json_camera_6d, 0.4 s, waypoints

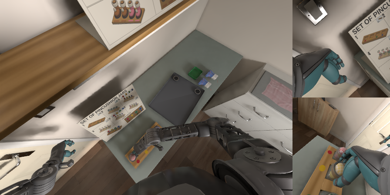R -36 359 702, 0 36 93, -80 56 -22, 65, tips 15 7 124, 24 87 126, 6 87 126, -10 41 66. L -449 305 593, -2 37 93, 58 76 -29, 29, tips 15 -25 124, 24 -69 125, 6 -69 126, -10 -40 66. Base. Head -19 69. Camera 872, 0 -36 -93
{"right": {"position": [-0.036, 0.359, 0.702], "rotation": [0.604, 0.743, -0.289, -0.797, 0.563, -0.217], "gripper": 0.065, "thumb": [0.015, 0.007, 0.124], "index": [0.024, 0.087, 0.126], "middle": [0.006, 0.087, 0.126], "ring": [-0.010, 0.041, 0.066]}, "left": {"position": [-0.449, 0.305, 0.593], "rotation": [0.815, -0.533, 0.227, 0.579, 0.762, -0.289], "gripper": 0.029, "thumb": [0.015, -0.025, 0.124], "index": [0.024, -0.069, 0.125], "middle": [0.006, -0.069, 0.126], "ring": [-0.010, -0.040, 0.066]}, "base": [0.000, 0.000, 0.000], "head": [-0.335, 1.199]}

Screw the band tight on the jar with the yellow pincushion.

{"right": {"position": [-0.036, 0.359, 0.702], "rotation": [0.604, 0.743, -0.289, -0.797, 0.563, -0.217], "gripper": 0.065, "thumb": [0.015, 0.007, 0.125], "index": [0.024, 0.087, 0.125], "middle": [0.006, 0.087, 0.126], "ring": [-0.010, 0.041, 0.066]}, "left": {"position": [-0.449, 0.305, 0.593], "rotation": [0.815, -0.533, 0.228, 0.579, 0.762, -0.289], "gripper": 0.029, "thumb": [0.015, -0.025, 0.124], "index": [0.023, -0.069, 0.126], "middle": [0.006, -0.069, 0.126], "ring": [-0.010, -0.040, 0.066]}, "base": [0.000, 0.000, 0.000], "head": [-0.334, 1.199]}
